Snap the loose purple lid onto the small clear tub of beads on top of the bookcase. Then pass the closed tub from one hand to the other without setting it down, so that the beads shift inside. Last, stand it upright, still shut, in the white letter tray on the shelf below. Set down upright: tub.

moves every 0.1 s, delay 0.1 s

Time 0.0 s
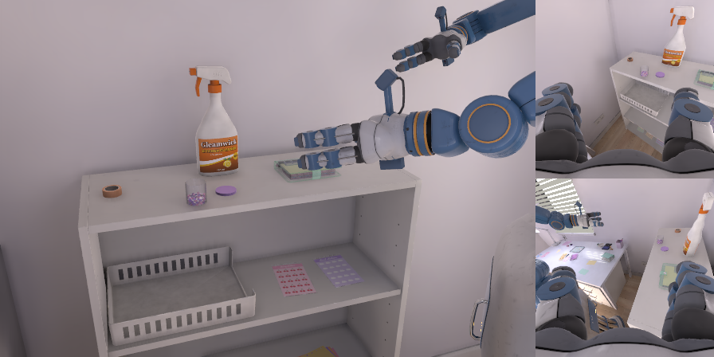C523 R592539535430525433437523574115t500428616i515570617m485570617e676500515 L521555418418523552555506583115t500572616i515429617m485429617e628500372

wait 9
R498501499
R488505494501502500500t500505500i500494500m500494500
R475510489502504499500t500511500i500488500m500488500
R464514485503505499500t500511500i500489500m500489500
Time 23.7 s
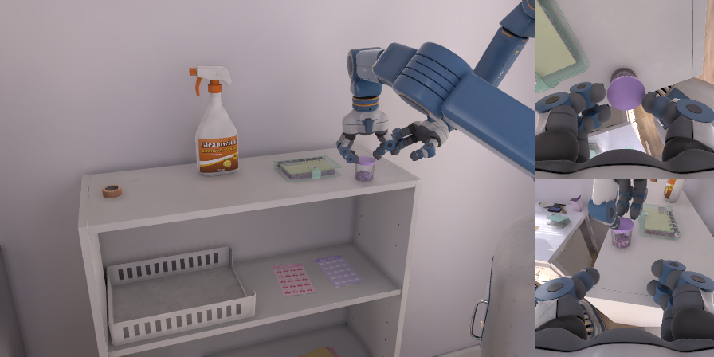C523 R586597537418543463458500591060t500458616i515540617m485540617e655506527 L556595520507600504600492502038t500531608i516470610m485471610e564537442

L504498501t500501500e503500506
L501499500499500501500
hold
L500500500
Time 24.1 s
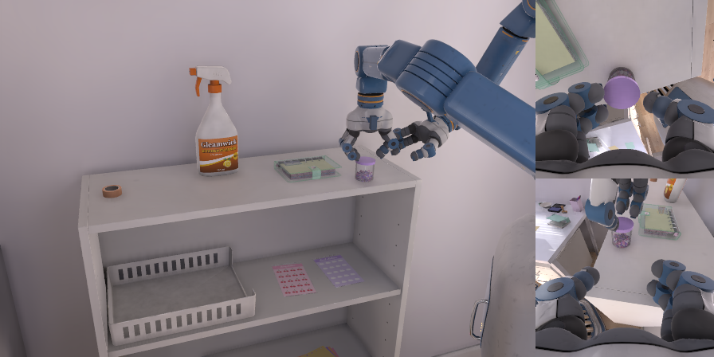C523 R587597537418543463458500591060t500458616i515540617m485540617e655506527 L558594521503600500600497503042t500533608i516468610m485468610e565536444

hold
hold
L501500500
hold
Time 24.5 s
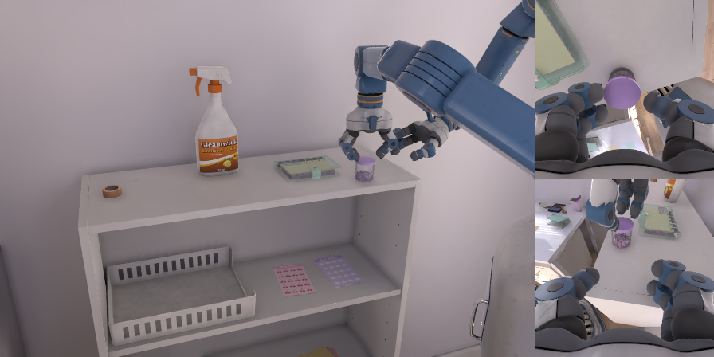C523 R586597537418543463458500591060t500458616i515540617m485540617e655506527 L558594521503600500600497502042t500533608i516468610m485468610e565537444

L501500500
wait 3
Lt500494500i500506500m500506500
Lt500489500i500512500m500512500
Lt500488500i500513500m500512500
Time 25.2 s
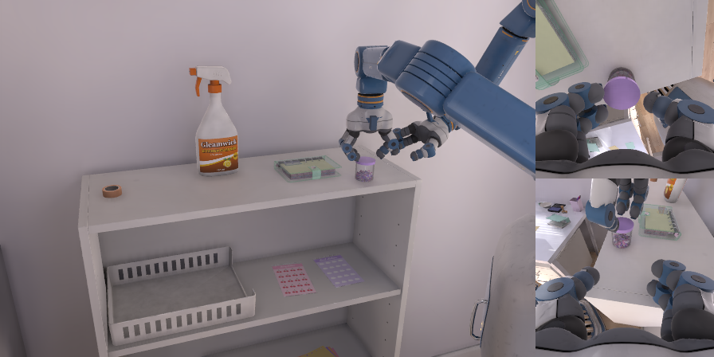C523 R586597537418543463458500591060t500458616i515540617m485540617e655506527 L558594521503600500600497502041t500532608i516469610m485469610e565537444

Li500508499m500508499
Lt500497498i500503498m500503498
Lt500498499i500503499m500503499
Li500502499m500501499
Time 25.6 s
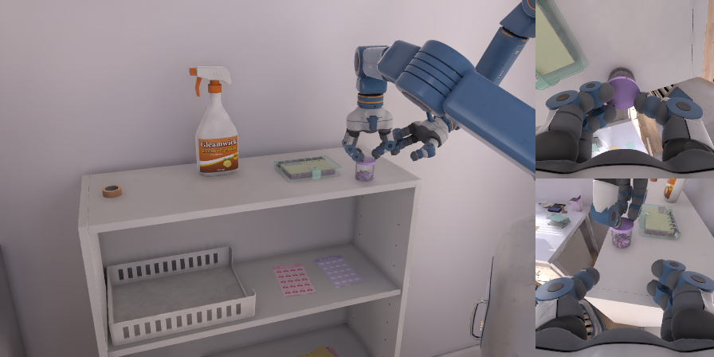C523 R586597537418543463458500591060t500458616i515540617m485540617e655506527 L558594521503600500600497502019t500521608i516480609m485479609e565537444

Lt500496499i500503499m500503499
Lt500494497i500504498m500504498
Lt500498501i500502501m500503501
Lt500499500i500501500m500501500
L501502500t500501502i500500501m500500501
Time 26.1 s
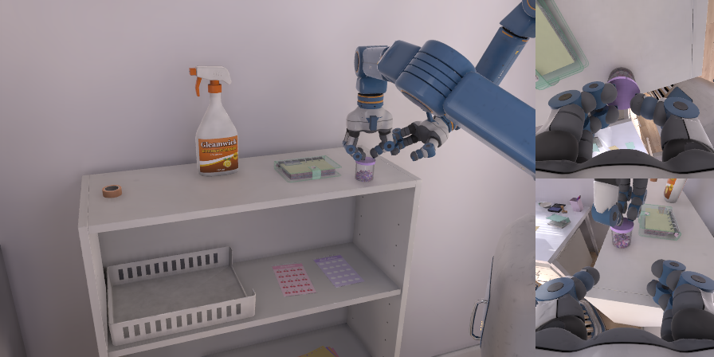C523 R586597537418543463458500591060t500458616i515540617m485540617e655506527 L558594521503600500600497502012t500517606i516483609m485483608e565537444

L501505500t500500501i500501500
L500507499t500498499i500502499m500502499
L500507499t500500501i499500500m500500501
L499509499i500500501m500501501
